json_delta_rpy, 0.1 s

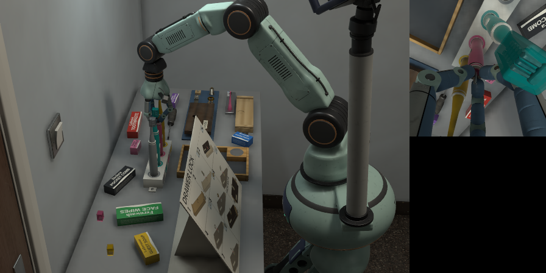R 508 -205 179, -1 0 -100, 100 0 -1, 9, tips 0 -13 145, 10 6 145, -12 7 145. Base. Camera 224 1356 1099, 7 -84 -53, -100 -8 0

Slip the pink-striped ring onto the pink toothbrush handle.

{"arm": {"grip": 0.00, "thumb": {"thumb_x": 0.0, "thumb_y": -1.0, "thumb_z": -0.3}, "middle": {"middle_x": -1.1, "middle_y": 0.8, "middle_z": 0.1}}}
